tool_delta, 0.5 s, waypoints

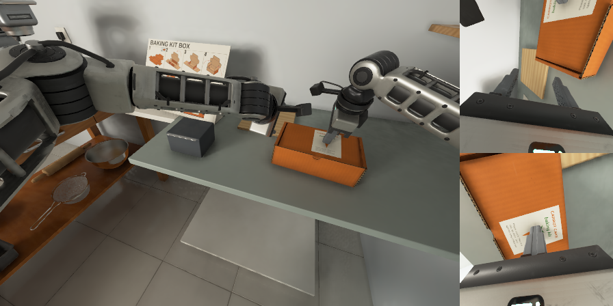R 286 302 426, 3 96 26, 42 -25 87, 0. L 135 253 461, 45 55 71, -30 84 -46, 70. Base. Head 6 40. Camera 388, 0 64 77, 100 0 0

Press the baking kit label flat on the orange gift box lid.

R500463494501500500500 L481496506487500500500 B500500500
